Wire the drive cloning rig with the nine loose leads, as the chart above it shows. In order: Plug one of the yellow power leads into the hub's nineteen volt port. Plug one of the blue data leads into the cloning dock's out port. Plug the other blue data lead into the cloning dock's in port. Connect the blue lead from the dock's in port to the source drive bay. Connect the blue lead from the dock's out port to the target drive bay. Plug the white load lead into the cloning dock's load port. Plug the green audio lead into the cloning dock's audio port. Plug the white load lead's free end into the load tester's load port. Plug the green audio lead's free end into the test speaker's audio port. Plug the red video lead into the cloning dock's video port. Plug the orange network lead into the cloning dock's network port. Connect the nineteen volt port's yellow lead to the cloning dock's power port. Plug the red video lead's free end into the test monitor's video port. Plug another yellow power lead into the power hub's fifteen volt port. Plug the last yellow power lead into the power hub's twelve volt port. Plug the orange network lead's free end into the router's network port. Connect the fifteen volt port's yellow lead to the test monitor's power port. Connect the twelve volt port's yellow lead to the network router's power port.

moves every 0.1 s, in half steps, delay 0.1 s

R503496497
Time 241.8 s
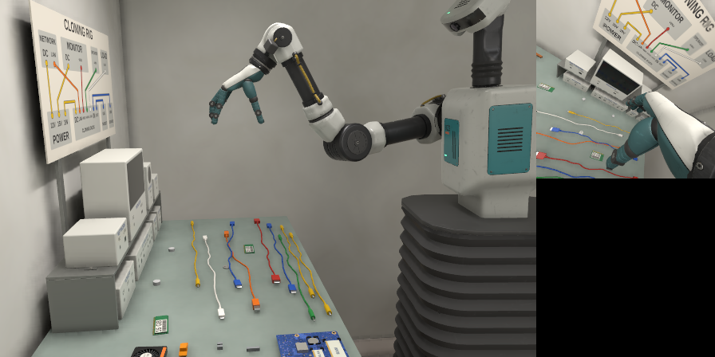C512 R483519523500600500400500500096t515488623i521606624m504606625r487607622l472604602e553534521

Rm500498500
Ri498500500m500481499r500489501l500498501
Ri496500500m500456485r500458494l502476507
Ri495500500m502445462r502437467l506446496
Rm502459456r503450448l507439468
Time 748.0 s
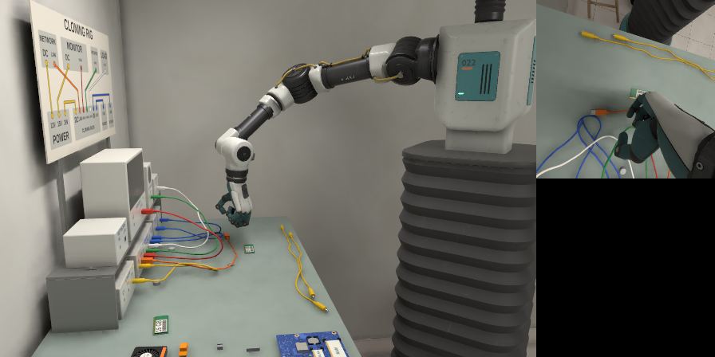C512 R471598561439575524573566482015t517526606i517569607m507543574r490541566l478539559e528496588

R575502565543456460500t500499501i500500501m500500501r500500501l501500501
R579502564542458457500t500505499i500494498m500500499r500500499l501500499
R580500563539462456500t500496502i499503502m500500501r500500501l500500501
R582500562538466453500
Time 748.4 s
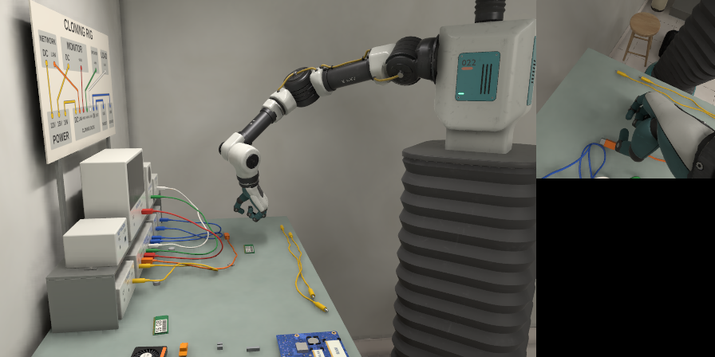C512 R485600574451582529587544523008t518530605i518564606m507543574r490540566l479539559e530500589

R585496560538468451500t500496501
R584496553535472454500
R572500535524482469500
R562510518
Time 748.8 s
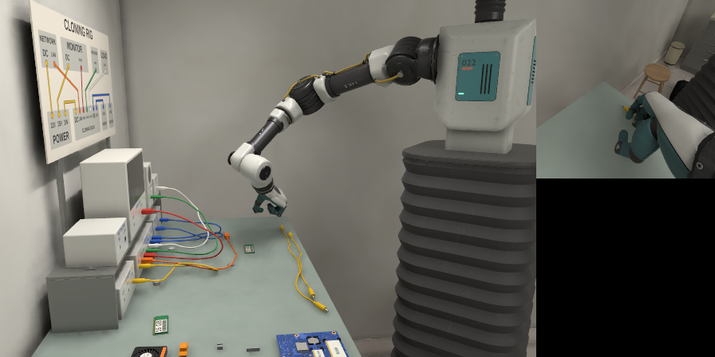C512 R501600586469586541587508549012t518528606i518566608m507543574r490540566l478539560e534506591

R556530507
R551546502
R537552501
R519542497
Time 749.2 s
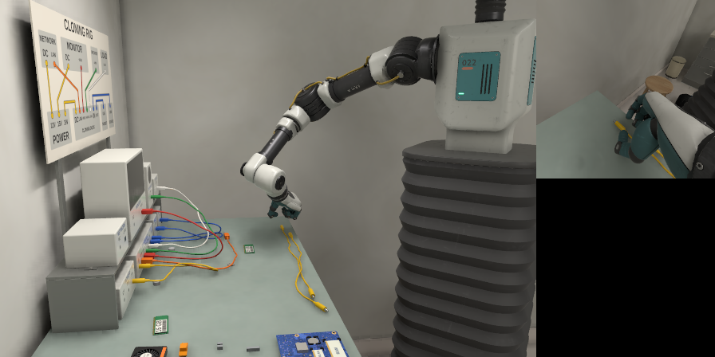C512 R512606589473586544586500552012t518528606i518566608m507543574r490540566l478539560e539512594

R506524496
hold
R501498498
hold
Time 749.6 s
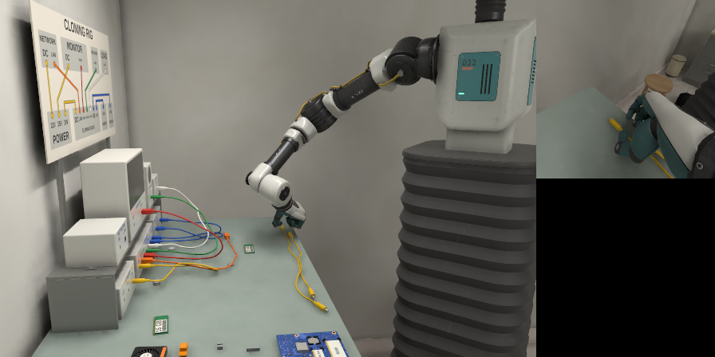C512 R515612589473586544586500552012t518528606i518566608m507543574r490540566l478539560e543520594

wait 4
R499496497
R497496497
hold
hold
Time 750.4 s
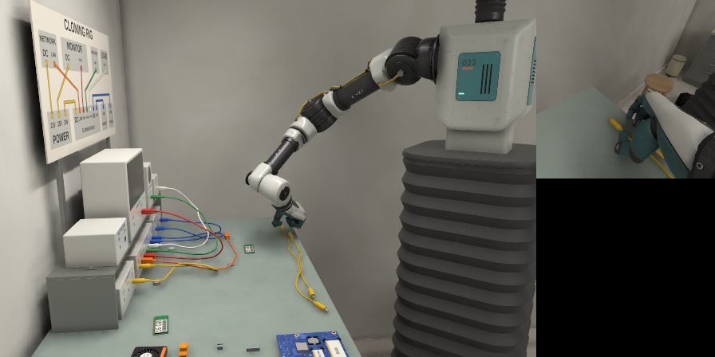C512 R514612589473586544586500552012t518528606i518566608m507543574r490540566l478539560e543520594

R501498498
hold
hold
R499502506501498498500
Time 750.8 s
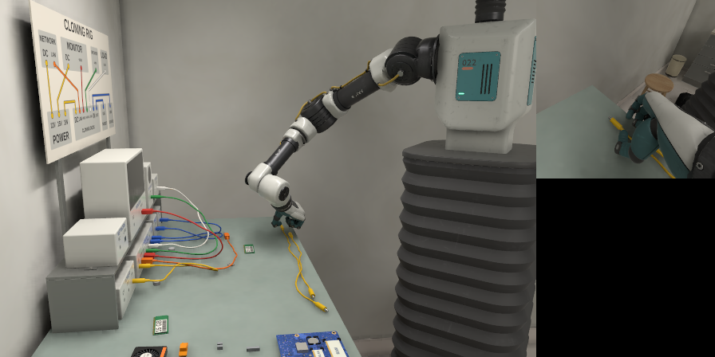C512 R514612589473586544586500552012t518528606i518566608m507543574r490540566l478539560e543520594

R497506512
R495512517
R496512515
R497514512
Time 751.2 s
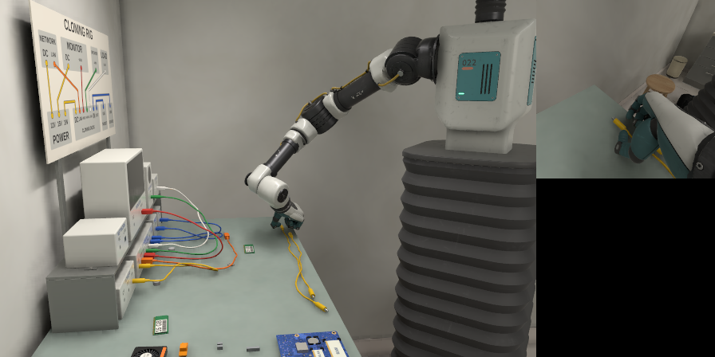C512 R513614592474586544585499552012t518528606i518566608m507543574r490540566l478539560e544521594

R498512504
R499512502
R500510500
R500506500
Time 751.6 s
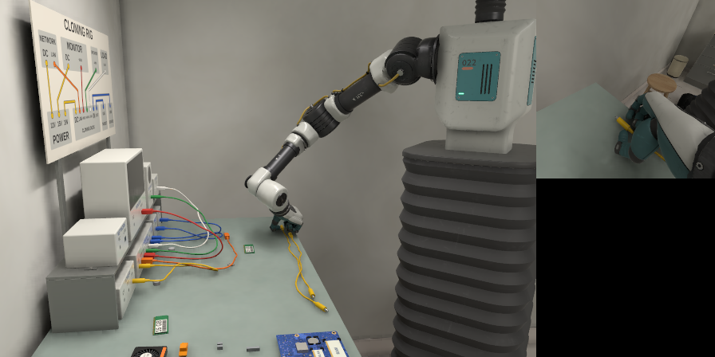C512 R513617593474586544585499552012t518528606i518566608m507543574r490540566l478539560e545523593

hold
hold
Rt500504500i501495500
hold
Ri500495500
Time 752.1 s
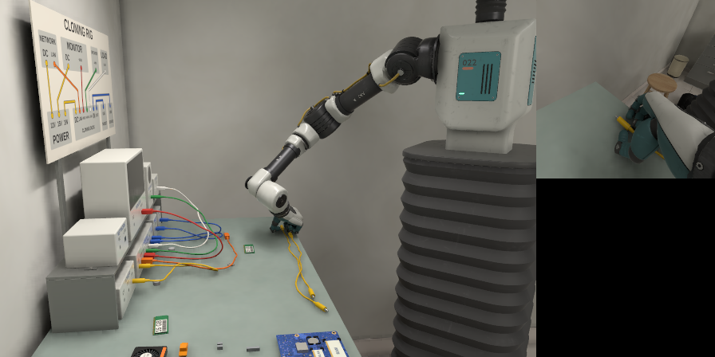C512 R513618593474586544585499552012t518528606i518566608m507543574r490540566l478539560e546524593

Rt499503500i500495500
Ri500495500
Rt500502500
Rt500503500i501495500
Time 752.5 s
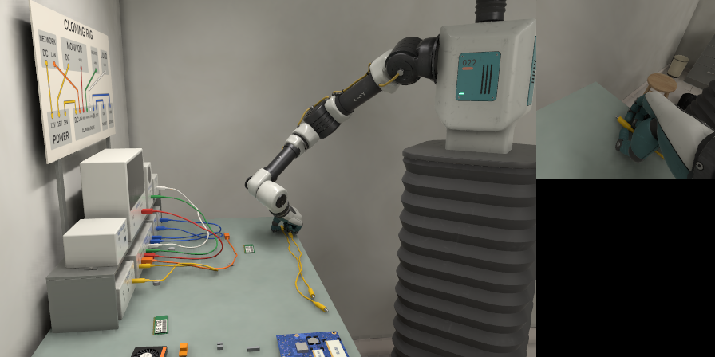C512 R513618593474586544585499552004t518532606i518559608m507543574r490540566l478539560e546524593

Rt499504500i500497500
Rt500501499i500498499m500500499
Rt500504498i501496497m500500497r500500497l501500498
Rt501508496i502492495
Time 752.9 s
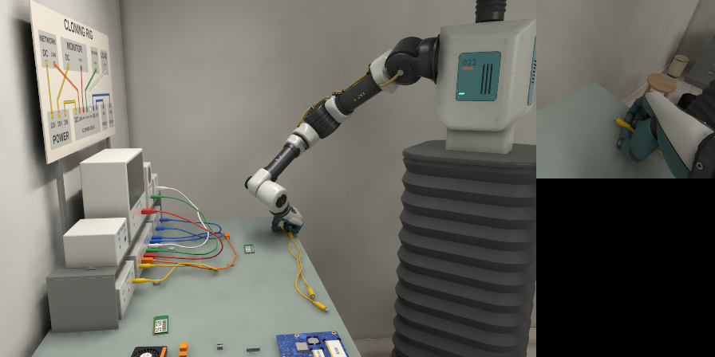C512 R513618593474586544585499552002t518533606i518557608m507543574r490540566l478539560e546524593

Rm500500497r500500497l501500497
Rt501506498i501494497m500500497r500500497l501500497
Rt500503500i500497499m500500497r500500497
Rm500500497r500500497l500500498
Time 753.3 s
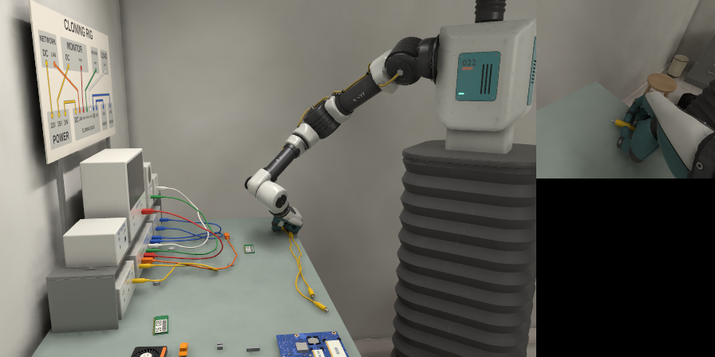C512 R513618593474586544585499552000t518535605i519556607m507543570r490540563l479539557e546525593

Ri500496498m500500497r500500497l500500498
Rt501504498i501495497m500500497l500500498
Rt501505498i501494497m500500497r500501497l500501498
Rt501506497i501493496m500500497l500501498
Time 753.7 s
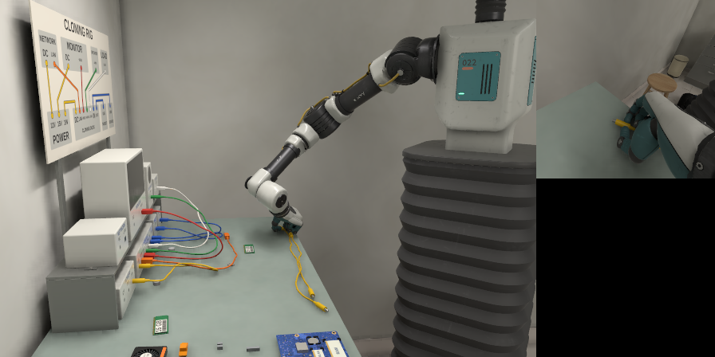C512 R513618593474586544585499552000t518535606i519556608m507543566r491540559l479539554e546524593

R501498498t500503499i500496498m500501498
R501492498t500505498i501494497r499501499l500501499
R501482498i501495497m500501499l500501499
R500470496t501503499i501496498r499501499
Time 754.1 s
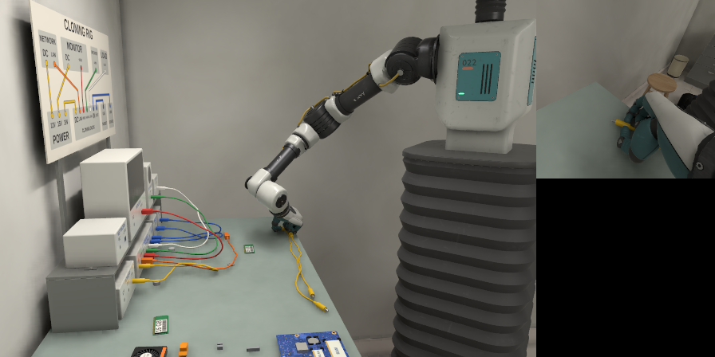C512 R513618593474586544585499552000t518535605i519556608m507544563r490541557l479541552e546524593

R499462493502500501500r500501499l500501499
R498452484505502504500r500502499
R499436476507504505500
R498422469508506506500t501505499i501495498
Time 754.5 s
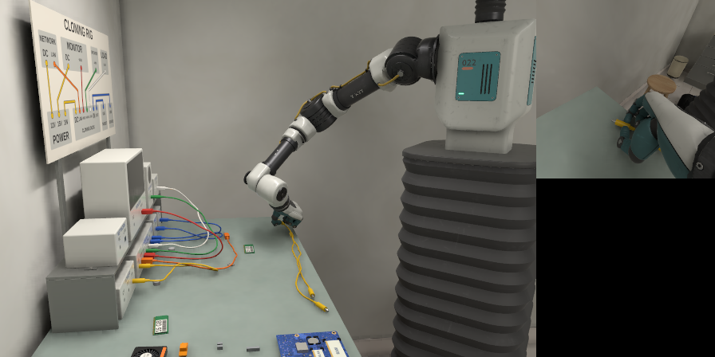C512 R512612592473585545585500552000t518535606i519556608m507545563r490542556l478542551e543518594

R497416466511506505500t501505498i501494497
R496424468511504505500t501506497i501493496
R498440475507504503500t501507497i501492496
R500462485506502502500t501508496i501491495
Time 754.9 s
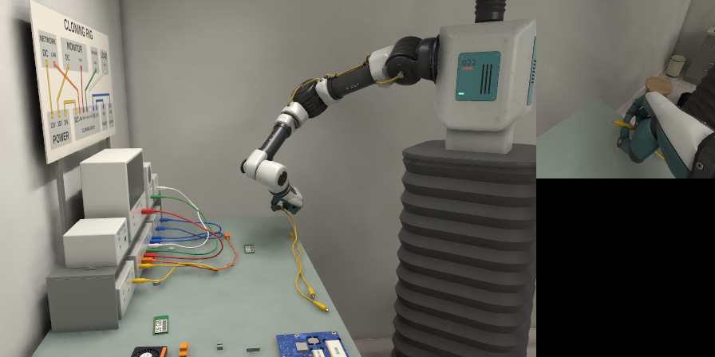C512 R512597586471581551587500549000t518535606i519555608m507545563r490543556l478542551e535507593

R499480493502502501500t501507497i501492496
Rt501504498i501495497
hold
hold
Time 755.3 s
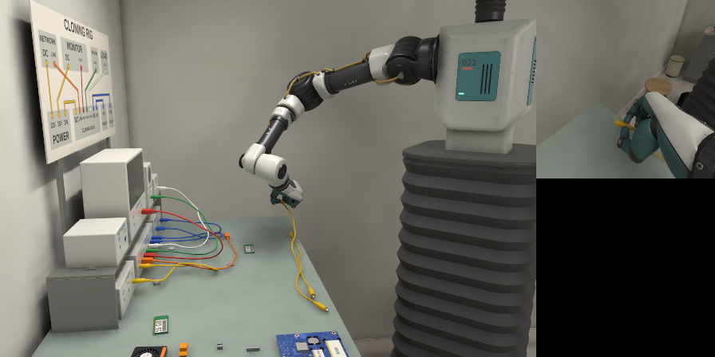C512 R511592585471580553588500548000t517535606i519555608m507545563r490543556l478542551e532502591

hold
B501499504
B502498513
B504495524
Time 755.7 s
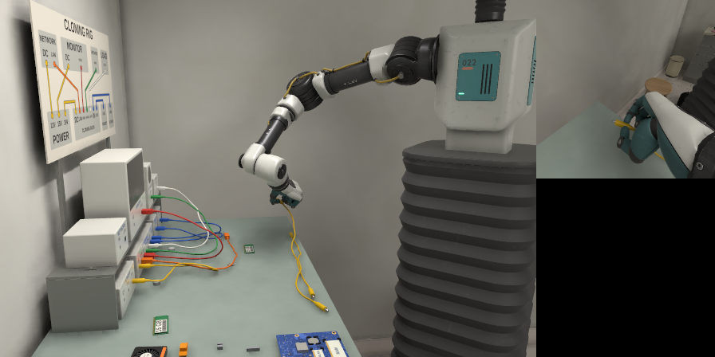C512 R511592584470580552587500549000t518535606i519555608m507545563r490543556l478542551e532502591

B505493536
B507491547
B509489557
B511488565
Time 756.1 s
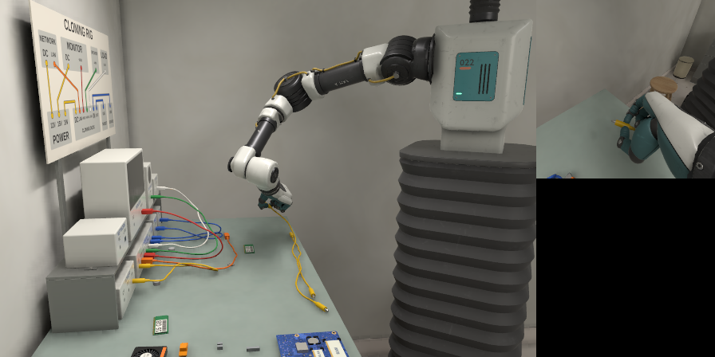C512 R500592569465580549581500559000t518535606i519555608m507545563r490543556l478542551e522503580

B512487572
B513486576
R503496497 B514485579
B514485581
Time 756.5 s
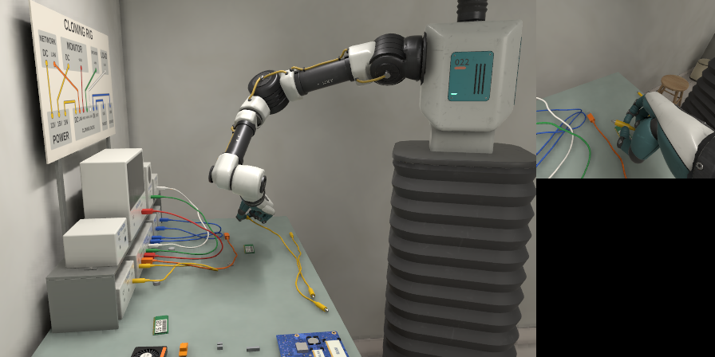C512 R484592539455580540567500574000t518535606i519555608m507545563r490543556l478542551e504502556

B513485581
B513486577
B512487573
B511488567
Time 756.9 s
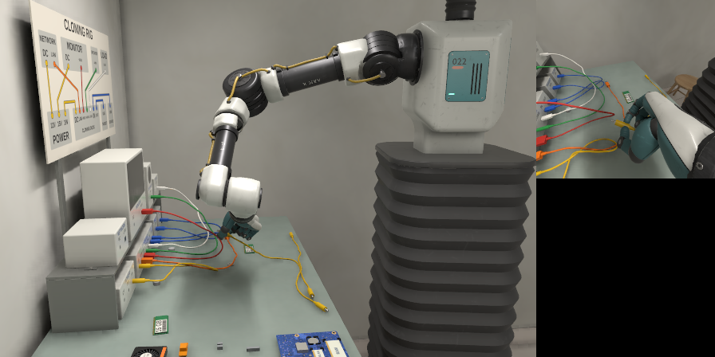C512 R474592502447580529548500588000t518535606i519555608m507545563r490543556l478542551e490502523

B510489559
B508490550
B506493539
B504495527
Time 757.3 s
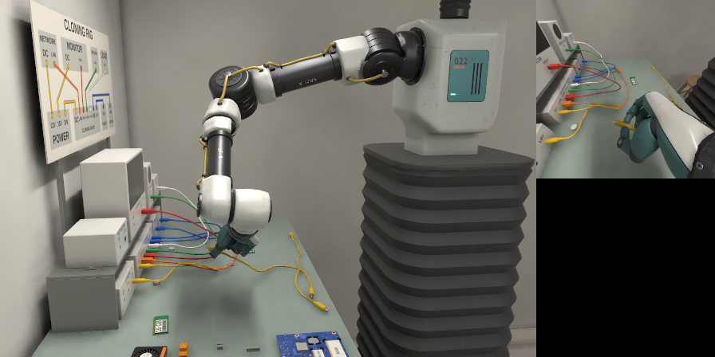C512 R473592475443580520533500594000t518535606i519555608m507545563r490543556l478542551e484502497

B503497515
hold
hold
hold
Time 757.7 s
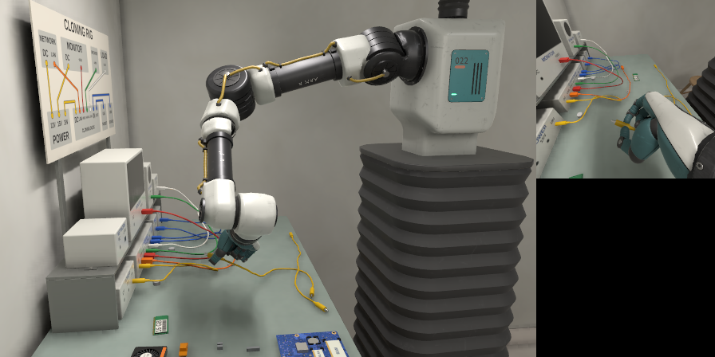C512 R474592469443580518529500596000t518535606i519555608m507545563r490543556l478542551e484502488

hold
hold
hold
Rt502505499
hold
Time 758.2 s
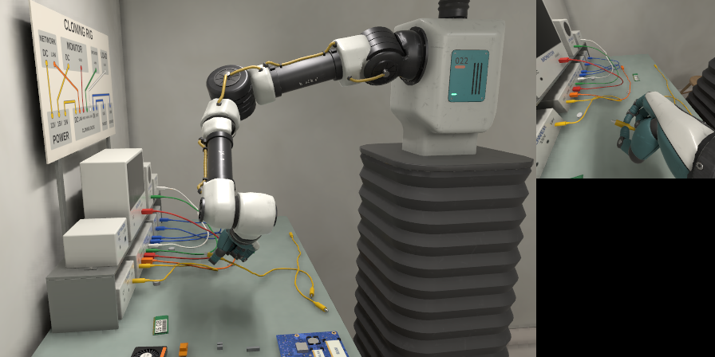C512 R473592469443580518529500596000t518535606i519555608m507545563r490543556l478542551e484502489

hold
R486504503501492498500
R468514504502484496500
R447524508503472493500
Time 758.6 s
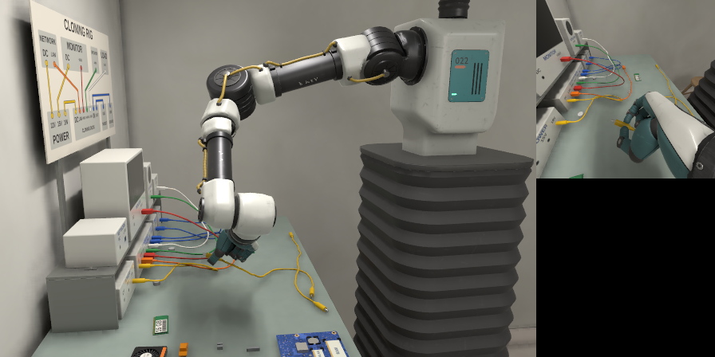C512 R472593470443580516526499596000t518535607i519555608m507545563r490543556l478542551e484502489

R433532510502464490500
R421536512502460490500t501506497i501494496
R417538510504462491500t502507497i502493496
R428534506504470491500t502508496i502492495
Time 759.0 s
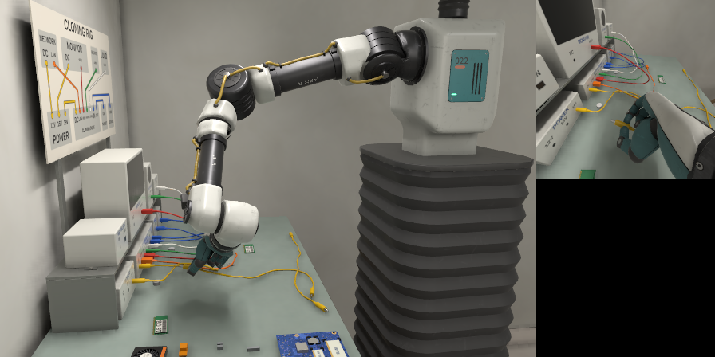C512 R458600471445584504503497600000t518535606i519555608m507545563r490543556l478542551e484502490

R438528502503478493500t502509495i502491494
R448522499501486494500t502510495i501490493
R453520497502492496500t502511495i501489493
R454518496502496496500
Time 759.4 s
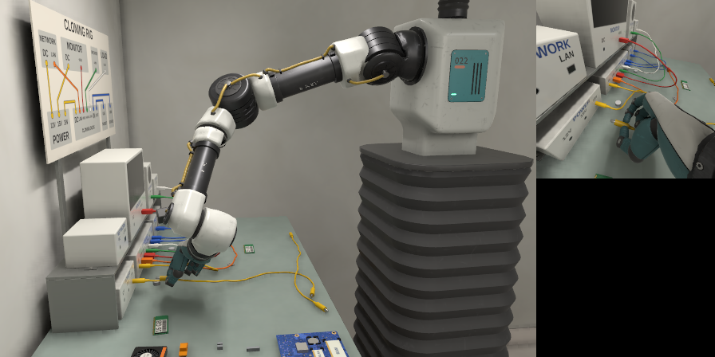C512 R445607471450586499489495599000t519535606i520555608m507545563r490543556l478542551e485507493

R455518494500498496500
R461516494500500496500
R469512496
R484506497
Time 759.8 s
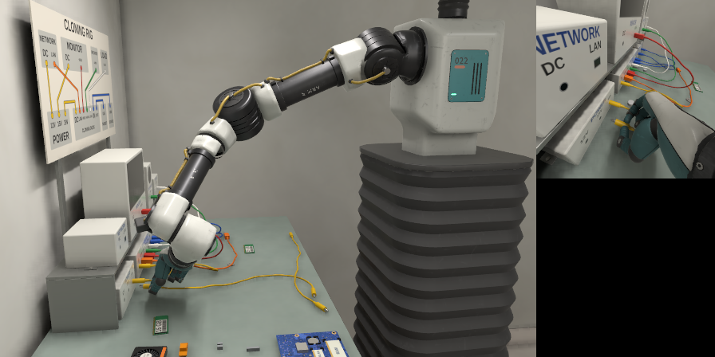C512 R437611470453588499488495599000t518535606i519555608m507545563r490543556l478542551e487514494

Rt501507497i501493496
Rt501504498i501495497
R503494499
hold
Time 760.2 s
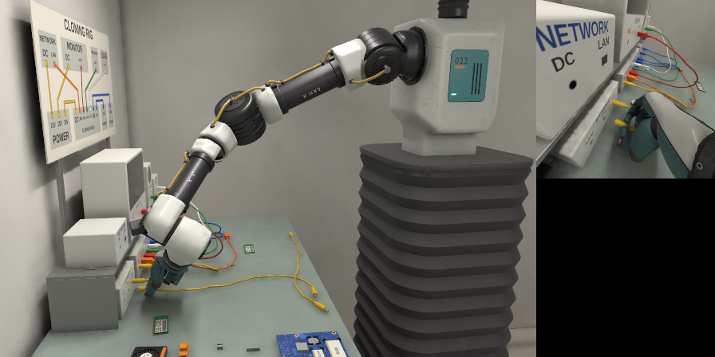C512 R435612470453588499488495599000t518535606i519555608m507545563r490543556l478542551e488516493

hold
hold
R500496500501500498500
R496498498
R493498497499500497500
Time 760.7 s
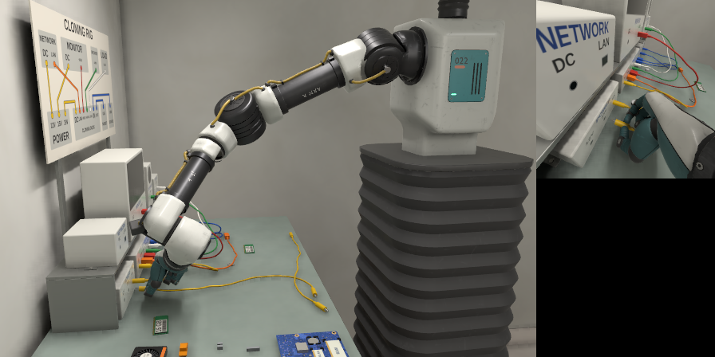C512 R435612470453588499488495599000t518535606i519555608m507545563r490543556l478542551e488516493

R493498497499500497500
R492496499501500498500
R492496499
R492496499
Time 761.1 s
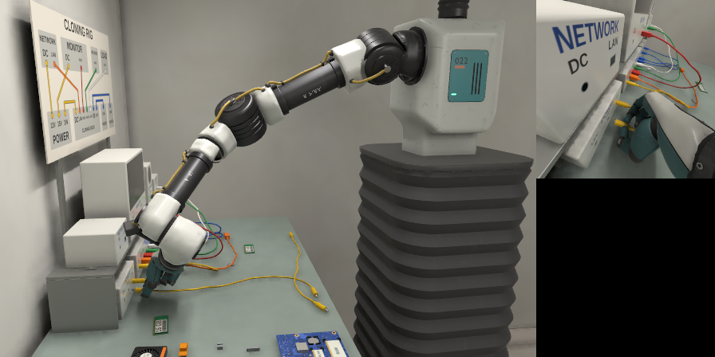C512 R433612470454589499488495599000t518535606i519555608m507545563r490543556l478542551e488517493

R493496497
R494496499
R496496498500500500500
Rt501506498
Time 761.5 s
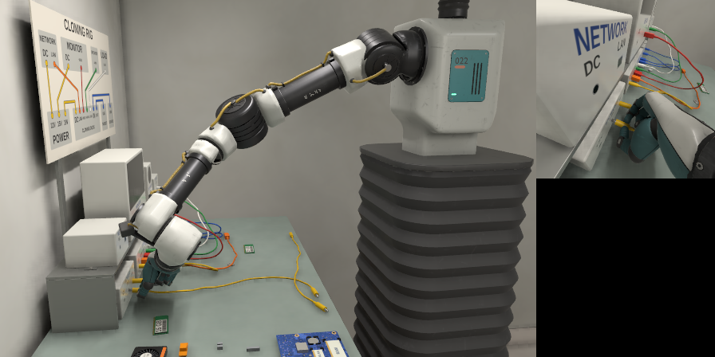C512 R431612470455589499488495599000t518535606i519555608m507545563r490543556l478542551e489518492

Rt501507497i501493496
Rt502508496i502492495
Rt502510496i502491494
R500494500500500504500t502511495i502490493
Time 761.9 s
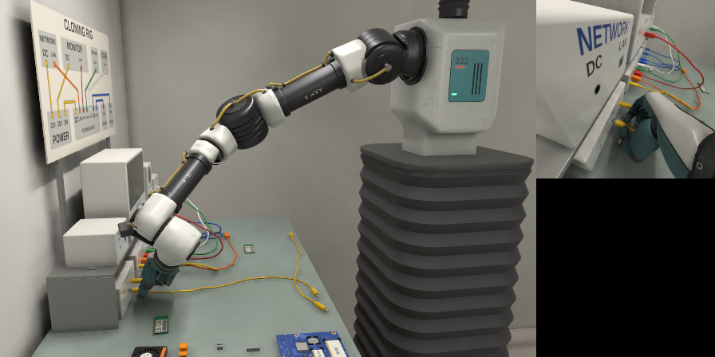C512 R431612470455589499488495599000t518535606i519555608m507545563r490543556l478542551e489518492

R499492497499498508500
R499492497498498510500
R498492495497498512500i500488492
R500492496499500513500
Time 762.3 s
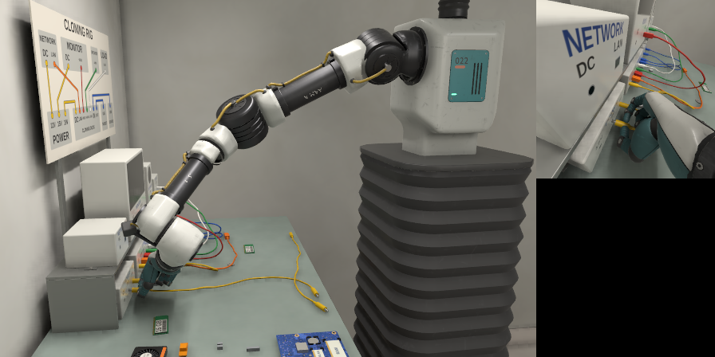C512 R431612470451587499488495599000t518535606i521556608m507545563r490543556l478542551e489518492

R500492496499500513500
R498490495499498513500
R497490497500498511500
R497490497499498508500
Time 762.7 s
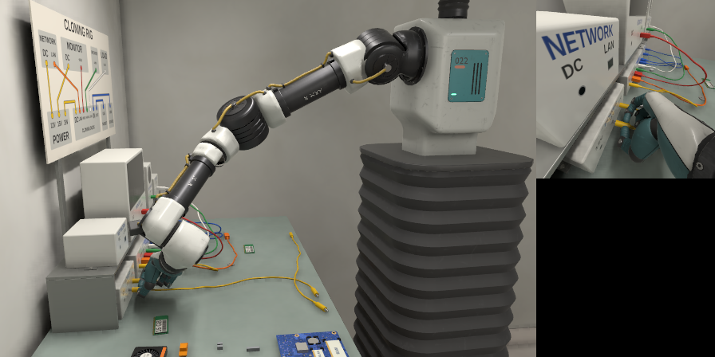C512 R431612470445583498488495599000t517535606i521556608m507545563r490543556l478542551e489519493

hold
Rt501511494i500488493
hold
hold
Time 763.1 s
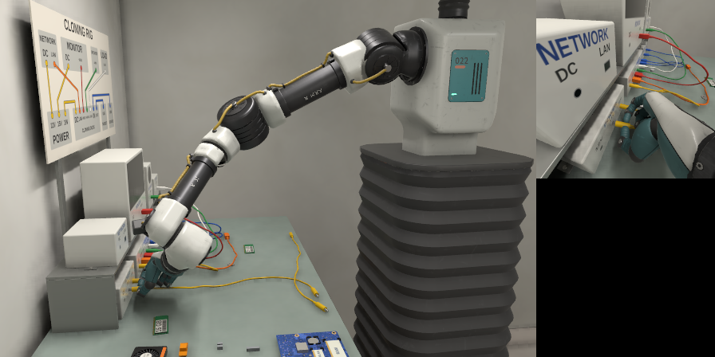C512 R430611470442582497488495599000t517535606i521556608m507545563r490543556l478542551e489519493

R498494495502502501500t503517490i502483488m500500501r500500501l500499501
R497494492502508501500t504524483i504477481
R495494491501512503500t505525483i505476481
R495494491499514502500m500500499l501500500
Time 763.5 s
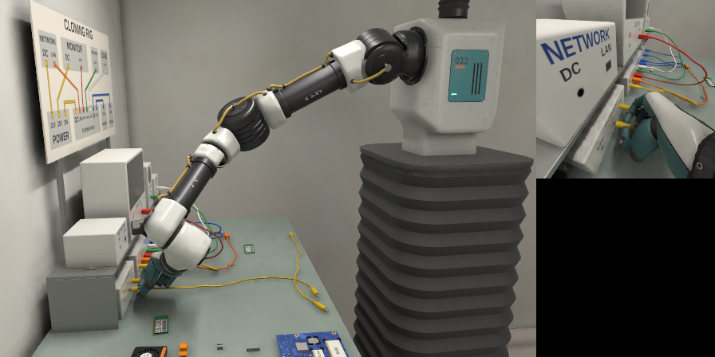C512 R430611470442582499490495599000t516536606i519556608m507545564r490543556l478541551e490520492

R492494492499512502500r500500499
R492494492500512500500
R490492493502510501500
R490492493
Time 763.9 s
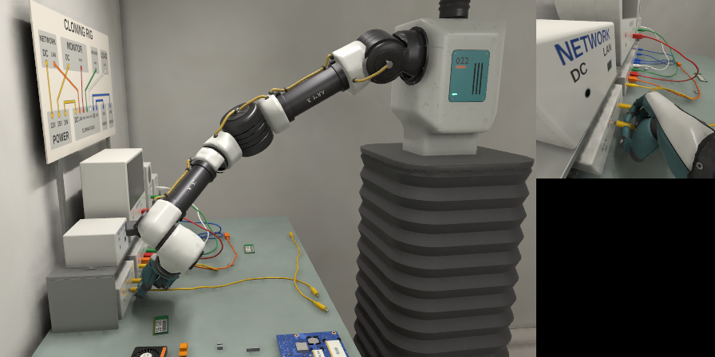C512 R430611469442582504499495600000t516537606i518556609m507545563r490543556l478541551e492523489

R487492494
R485494496499500502500
R485492496
R482492497
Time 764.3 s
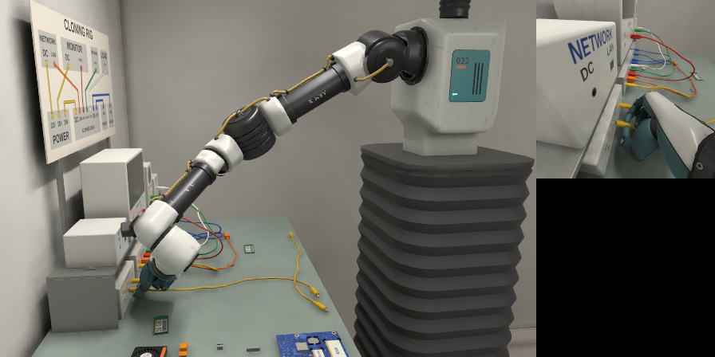C512 R429611468443582506503494600000t515537606i518557609m507545563r490543556l478541551e493524487

hold
R483492495
Rt506524483i506474479
hold
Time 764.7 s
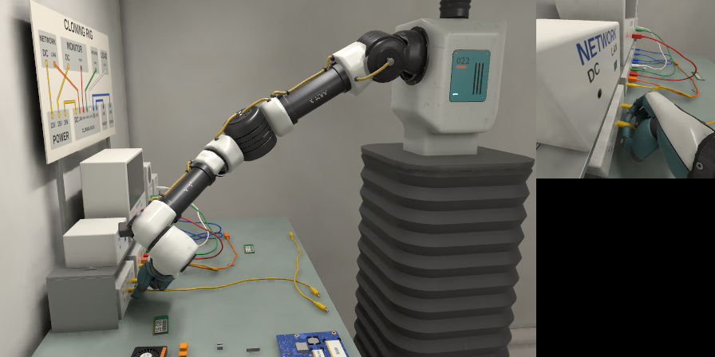C512 R428611469443582506503494600000t515538605i518557609m507545563r490543556l478541551e493524486

hold
R495490496
R502490496t505519488i505479485
R503490497t502507497i502492496
